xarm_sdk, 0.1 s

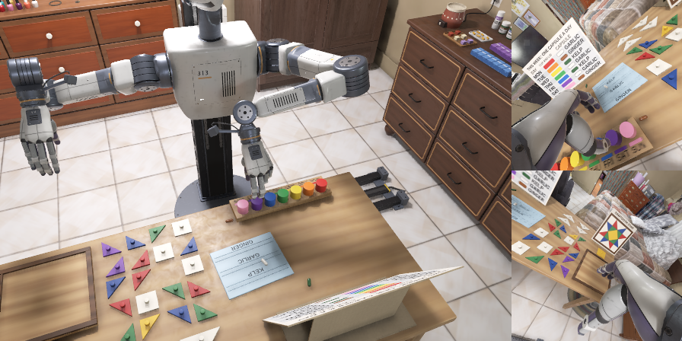R 354 -494 278, 0 0 -100, 100 0 0, 96, tips 15 -12 123, 21 106 124, 4 106 125, -13 107 122, -28 104 102. L 477 25 138, 0 0 -100, -100 -8 0, 60, tips 15 -9 124, 24 -84 125, 6 -84 125, -10 -41 63, -22 -40 57. Base. Camera 1266 -197 1025, -68 20 -71, 27 96 1
right.set_servo_cartesian([354.2, -493.5, 277.8, 180.0, -0.1, 90.0])
right.set_gripper_position(850)
right.move_thumb(14.9, -12.0, 123.1)
right.move_index(21.1, 105.6, 124.2)
right.move_middle(3.9, 106.3, 125.3)
right.move_ring(-12.6, 106.7, 121.6)
right.move_little(-28.2, 104.4, 102.2)
left.set_servo_cartesian([477.5, 24.8, 138.4, -179.9, 0.0, -85.1])
left.set_gripper_position(533)
left.move_thumb(14.7, -9.2, 124.0)
left.move_index(23.7, -84.4, 125.0)
left.move_middle(6.2, -84.4, 124.8)
left.move_ring(-9.9, -41.2, 62.9)
left.move_little(-22.0, -39.8, 57.1)
base.move(0.0, 0.0, 0.0)

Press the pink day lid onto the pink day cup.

right.set_servo_cartesian([354.3, -493.3, 277.7, 180.0, 0.0, 90.0])
left.set_servo_cartesian([486.5, 46.4, 169.4, -179.9, 0.1, -85.2])
left.move_thumb(14.9, -8.7, 123.9)
left.move_index(23.6, -84.7, 124.9)
left.move_middle(6.1, -84.4, 124.9)
left.move_ring(-9.9, -40.8, 64.5)
left.move_little(-21.6, -39.7, 58.5)
base.move(0.0, -0.2, 0.0)
